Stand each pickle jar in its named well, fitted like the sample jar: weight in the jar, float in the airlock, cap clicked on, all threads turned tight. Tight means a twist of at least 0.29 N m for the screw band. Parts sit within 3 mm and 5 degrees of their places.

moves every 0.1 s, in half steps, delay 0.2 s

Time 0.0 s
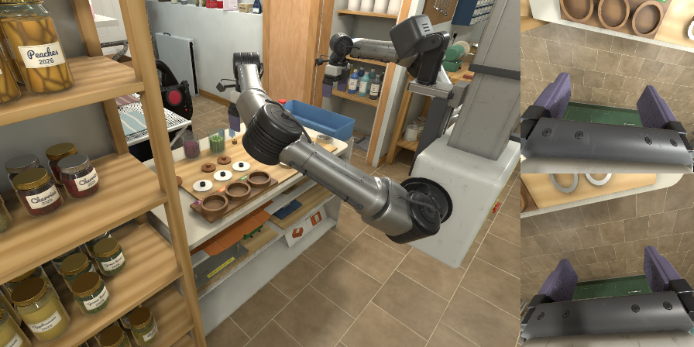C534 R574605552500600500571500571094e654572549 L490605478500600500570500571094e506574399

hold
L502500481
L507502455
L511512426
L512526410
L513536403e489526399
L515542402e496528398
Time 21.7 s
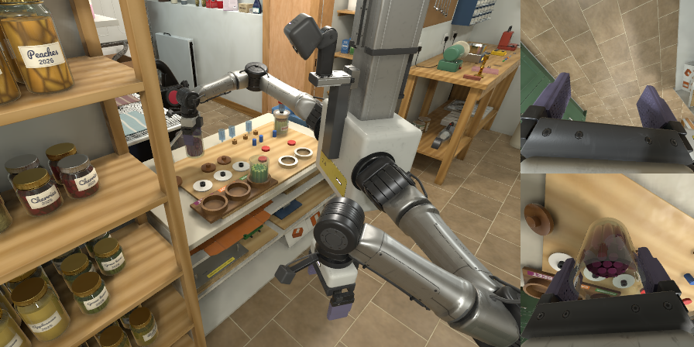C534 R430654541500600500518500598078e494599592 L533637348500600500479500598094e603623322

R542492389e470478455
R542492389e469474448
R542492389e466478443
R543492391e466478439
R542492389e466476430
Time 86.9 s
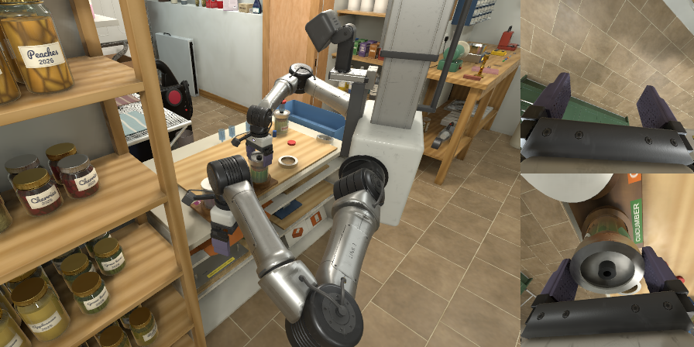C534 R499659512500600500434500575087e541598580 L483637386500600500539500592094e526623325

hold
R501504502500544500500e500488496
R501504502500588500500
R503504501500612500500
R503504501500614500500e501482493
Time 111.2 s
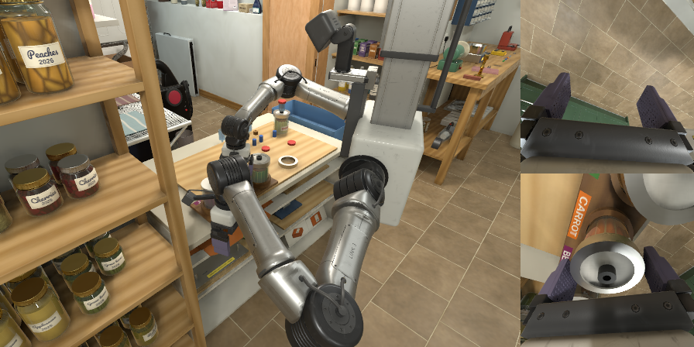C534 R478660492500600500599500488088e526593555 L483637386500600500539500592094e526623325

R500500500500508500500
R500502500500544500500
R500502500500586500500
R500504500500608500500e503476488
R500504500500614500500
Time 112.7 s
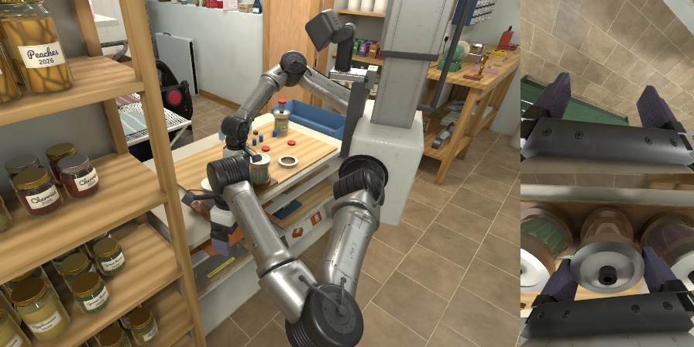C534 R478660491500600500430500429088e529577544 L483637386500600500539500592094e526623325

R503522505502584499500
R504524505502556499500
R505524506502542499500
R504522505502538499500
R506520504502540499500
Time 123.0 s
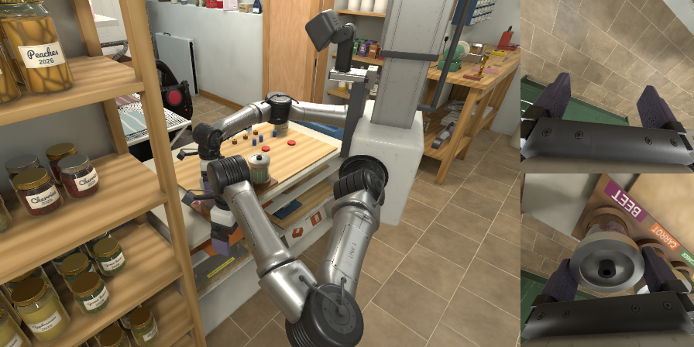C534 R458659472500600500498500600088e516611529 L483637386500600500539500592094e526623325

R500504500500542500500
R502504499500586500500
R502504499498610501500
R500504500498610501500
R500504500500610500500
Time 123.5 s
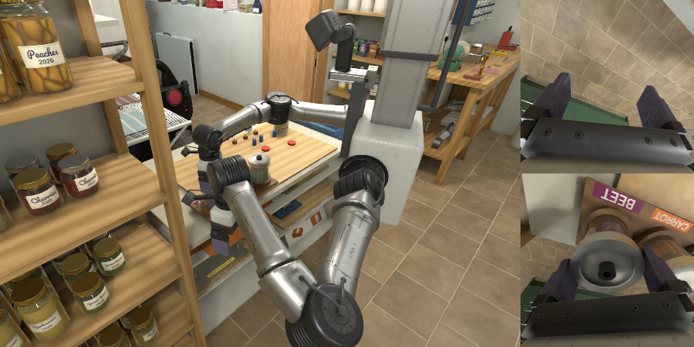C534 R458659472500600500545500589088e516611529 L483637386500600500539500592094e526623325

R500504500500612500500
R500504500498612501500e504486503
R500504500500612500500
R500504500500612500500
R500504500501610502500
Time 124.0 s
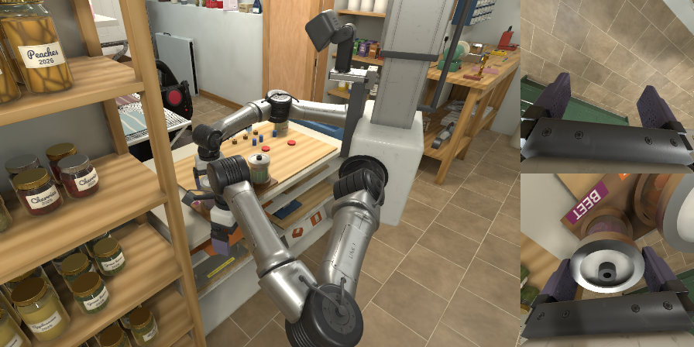C534 R458659472501600500599499512088e516608529 L483637386500600500539500592094e526623325

R500504500501610502500
R500504500500612500500
R500504500500612500500
R500504500500612500500
R500504500500610500500
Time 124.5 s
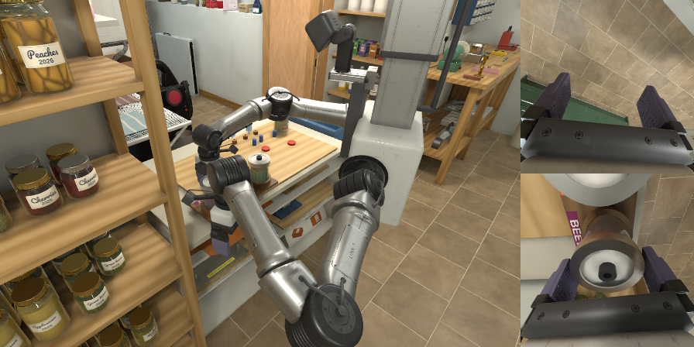C534 R458659472500600500565500424088e516606528 L483637386500600500539500592094e526623325

R502504499500610500500
R502504499500612500500
R502504499500612500500
R500504500500612500500
R500504500500612500500
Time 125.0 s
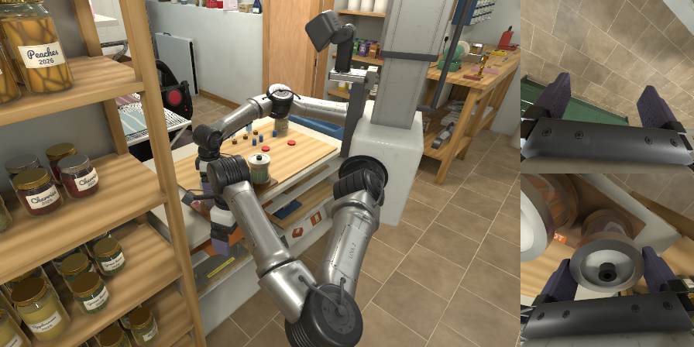C534 R458659472500600500474500404088e517603528 L483637386500600500539500592094e526623325

R502504499500612500500
R502504499500610500500
R502504499500610500500
R502504499500610500500
R502502499500612500500e504478489
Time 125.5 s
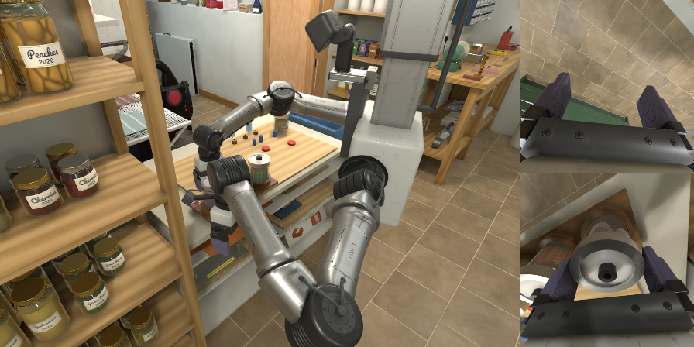C534 R458659472500600500405500468088e517600526 L483637386500600500539500592094e526623325

R500502500500604500510
R500502500500566500500
R500500500500526500500
hold
R500498500500494500500
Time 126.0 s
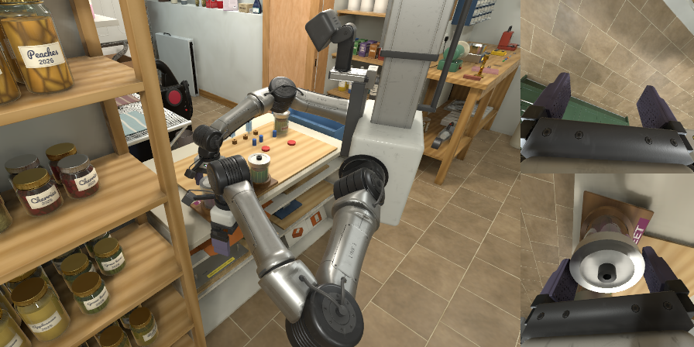C534 R458660472500600500407500536094e518596525 L483637386500600500539500592094e526623325

R500500500500456500500
R500500500500416500500
R500500500500396500500
R500500500500392500500
R500502500500392500500
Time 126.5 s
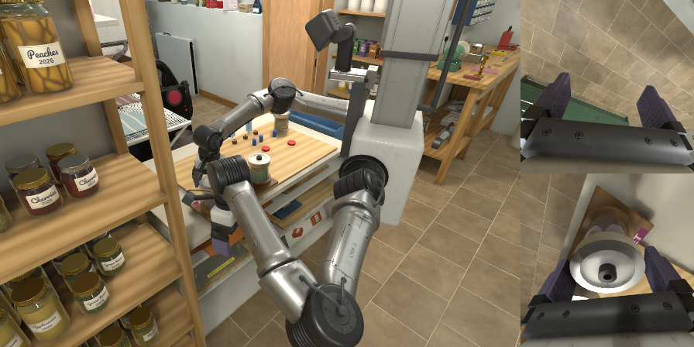C534 R458659472500600500401500489094e517598526 L483637386500600500539500592094e526623325

R500500500500392500500
R500500500500390500500
R500500500500390500500
R500500500500392500500
R500500500500392500500
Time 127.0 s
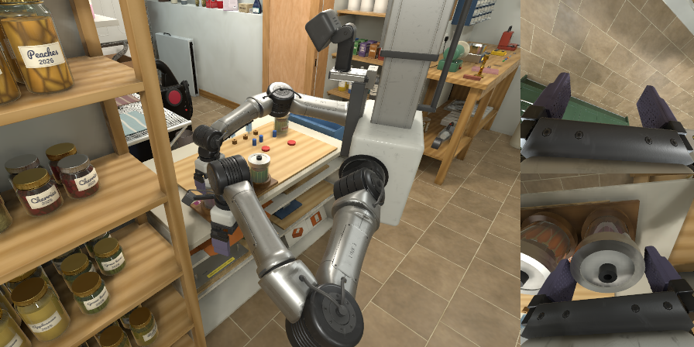C534 R458659472500600500454500411094e517603528 L483637386500600500539500592094e526623325

R500500500500392500500
R500500500500392500500
R500500500500392500500
R500500500500390500500
R500500500500392500500
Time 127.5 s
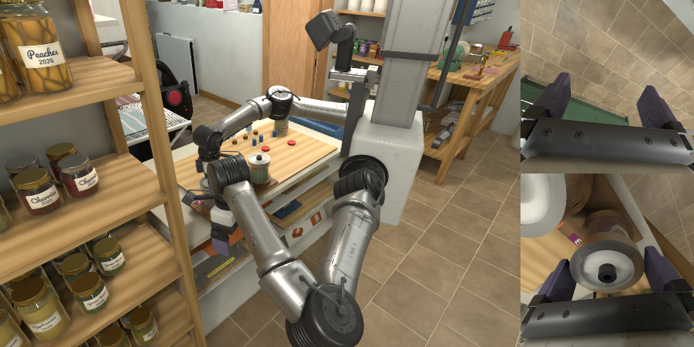C534 R458659472500600500547500412094e516606528 L483637386500600500539500592094e526623325

R500500500500398500500
R500502500500434500500
hold
R500500500
R500500500500500500481
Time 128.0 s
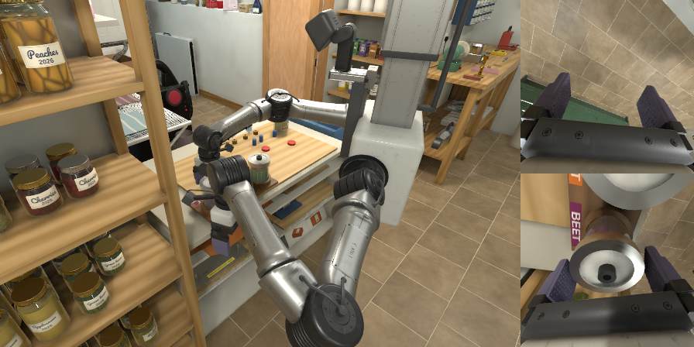C534 R458660472500600500592500461094e516608529 L483637386500600500539500592094e526623325

hold
hold
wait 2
R500500500
R500500500500508500500
R500500500500544500500
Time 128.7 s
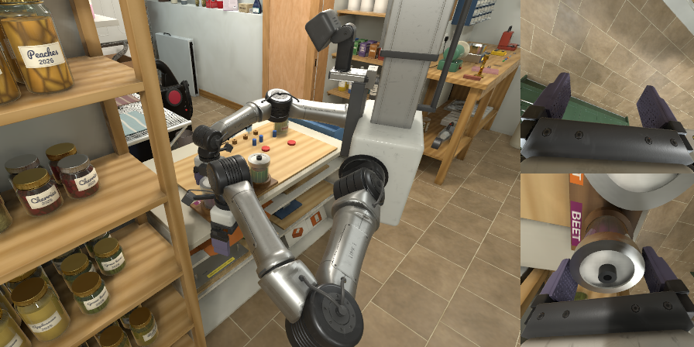C534 R458660472500600500592500461088e516608529 L483637386500600500539500592094e526623325

R500502500500582500500
R500502500500602500500
R500504500500608500500e504484498
R502504499500608500500
R502506499500608500500
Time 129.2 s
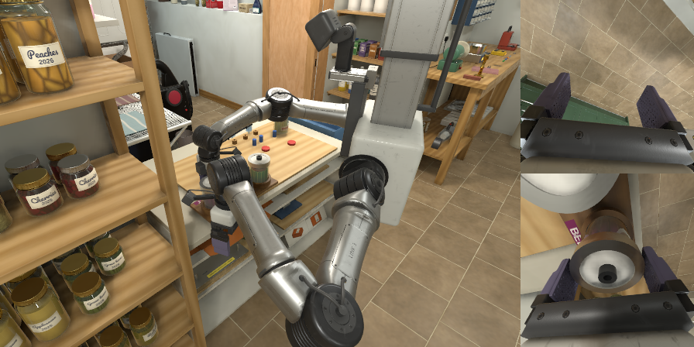C534 R458660472500600500548500412088e516606528 L483637386500600500539500592094e526623325

R503506501500608500500
R503508501500606500500
R503510501500606500500
R503512501500608500500
R503512501500608500500
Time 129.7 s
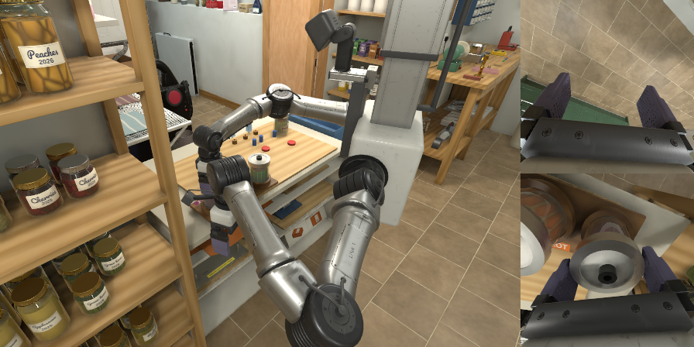C534 R458660472500600500456500410088e517603528 L483637386500600500539500592094e526623325

R503514501500608500500
R503516501500608500500
R503518501500602500500
R505522502500580500500
R505524502500556500500
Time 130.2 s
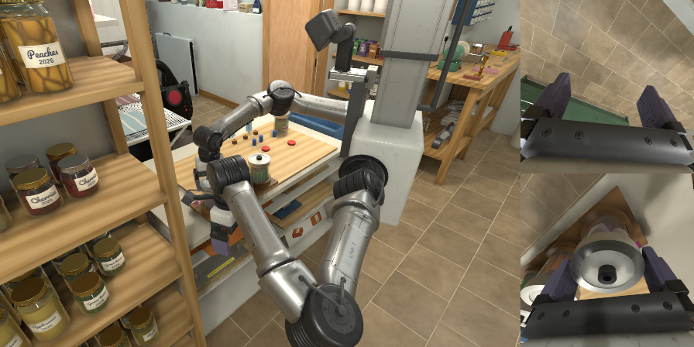C534 R458660472500600500401500484088e517600526 L483637386500600500539500592094e526623325

R505524502502542499500
R505524502502538499500
R505522502502538499500
R504522500500538500500
R504522500500526500500
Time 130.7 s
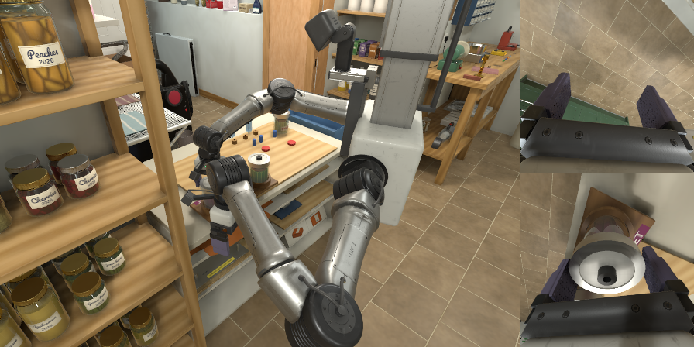C534 R458661472500600500403500525088e518598526 L483637386500600500539500592094e526623325

hold
hold
R502510499502502499500
R502500499502500499510
R502498499
hold
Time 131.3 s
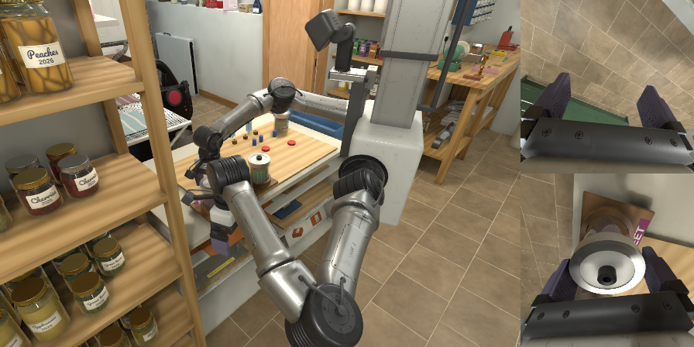C534 R458661472500600500406500535088e518598525 L483637386500600500539500592094e526623325

R499498498
hold
hold
hold
hold
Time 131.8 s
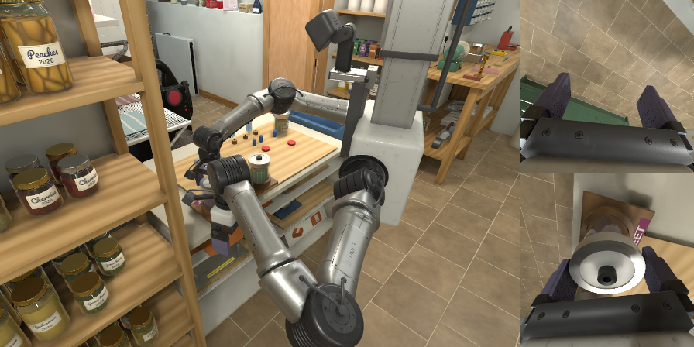C534 R458660472500600500406500535088e518598525 L483637386500600500539500592094e526623325

R500494500500498500460
R501460502500492500500
R501422502500482500500
R498392501500468500500
R500396500500456500500
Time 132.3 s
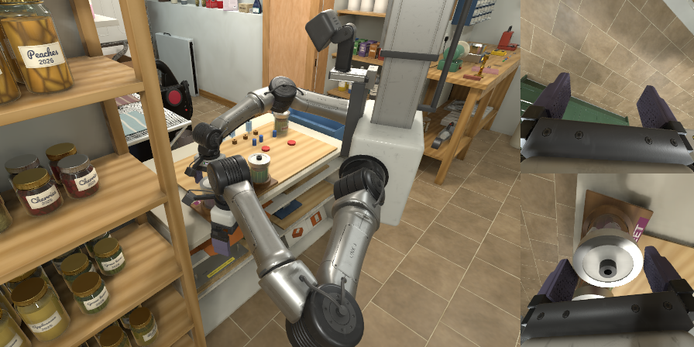C534 R458652472500600500404500529086e519594525 L483637386500600500539500592094e526623325

R502444499500452500500
R500504500500452500500
R500544500500460500500
R500554500500470500500
R500538500500484500500
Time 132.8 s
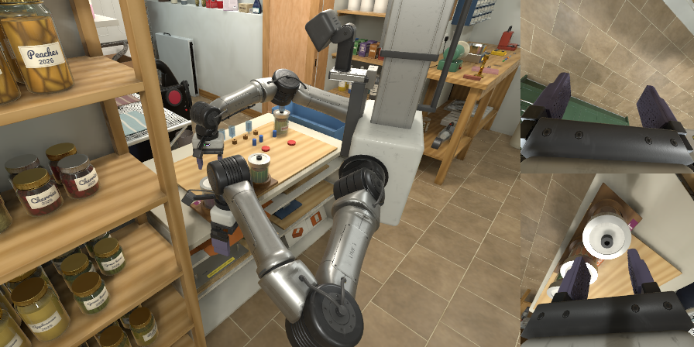C534 R458643472500600500400500490054e520591525 L483637386500600500539500592094e526623325

hold
hold
hold
B504499502
B516494508
B529488516
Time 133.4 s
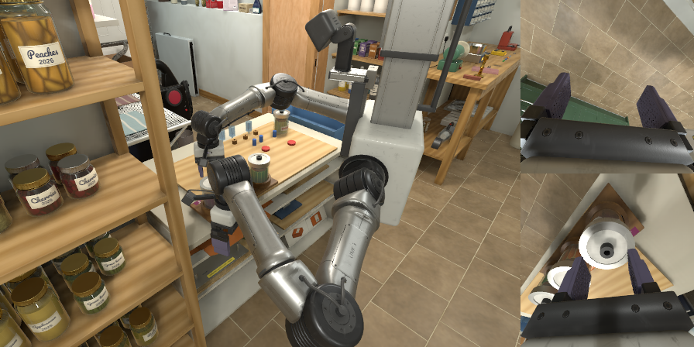C534 R458648472500600500401500483054e518594526 L483637386500600500538500592094e526623325

B538483521
B538483521
B527488515
hold
hold
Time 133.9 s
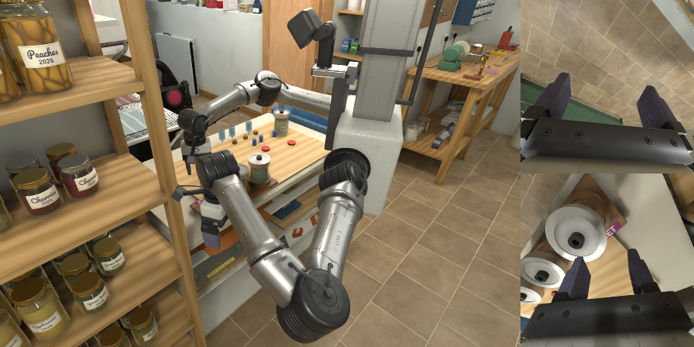C534 R444647476499600500403500477054e502594534 L475637393500600500533500595094e522623333

hold
hold
hold
hold
hold
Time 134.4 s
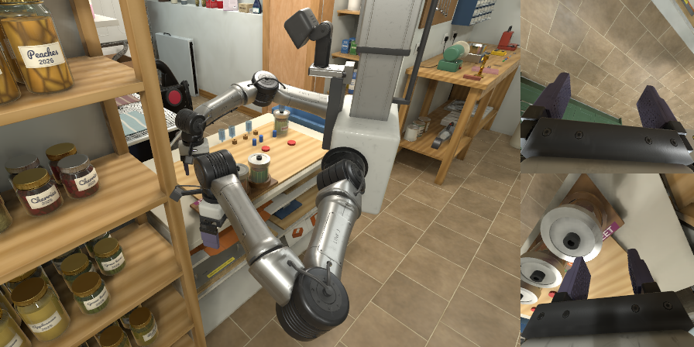C534 R445647476500600500403500477054e502594534 L475637392500600500533500595094e522623333

R502494532500482500500
R502490570500462500500
R503498603500448500500
R504512611500442500500
R505518613500440500500
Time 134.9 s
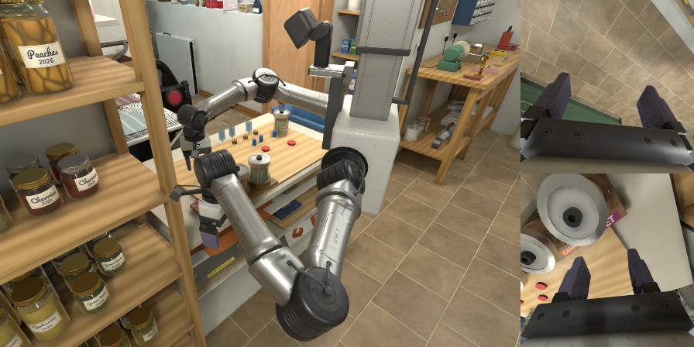C534 R445646488499600500410499456054e503593545 L475637392500600500533500595094e522623333

R505520613500438500500
R504520615502438499500
R504520615502438499500
R506520615500440500500
R506520615500440500500
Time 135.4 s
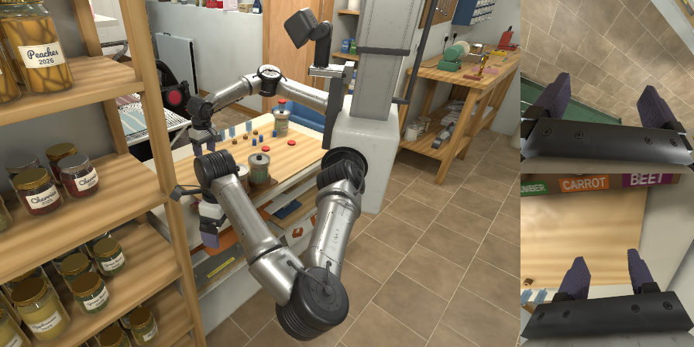C534 R446651517500600500447500415054e509597569 L475637392500600500533500595094e522623333

R504518615502438499500
R504518615502438499500
R504518615500438500500
R506520615500438500500
R506520615500438500500e538518551
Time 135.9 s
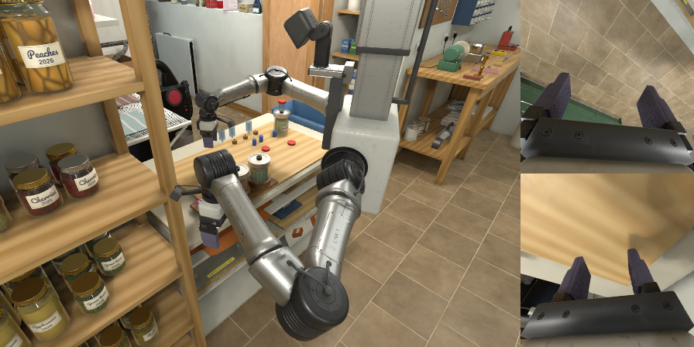C534 R448656547500600500499500400054e518603588 L475637392500600500533500595094e522623333

R505520613500438500500e537514544
R504518615501438502500
R504520615501438502500
R504520615502438499500
R505520613502438499500
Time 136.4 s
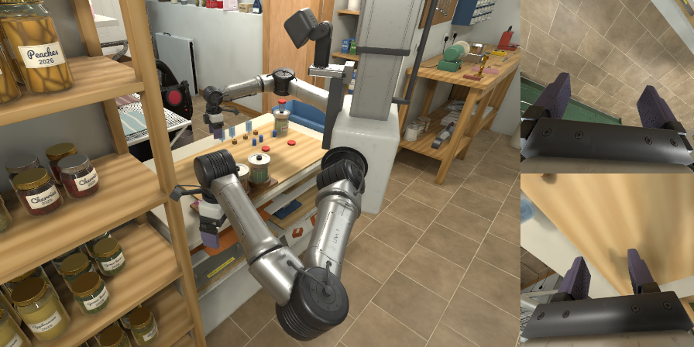C534 R449662577499600500552500414054e528608600 L475637392500600500533500595094e522623333

R505518613500438500500
R505518613501440502500
R504516591501450502500
R503512567502462499500
R500506533502478499500
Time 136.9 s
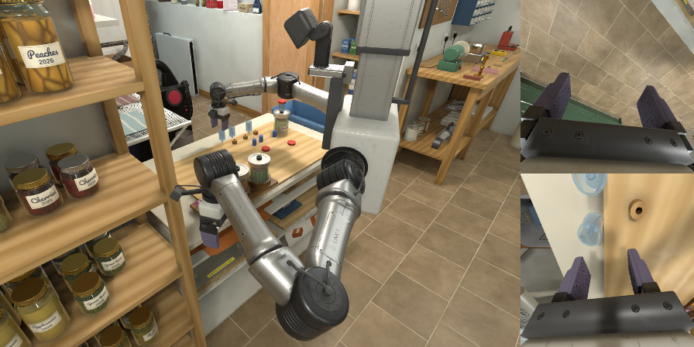C534 R451666605499600500587500451054e532614604 L475637392500600500533500595094e522623333

R499502512
hold
hold
R499524498
R501548497
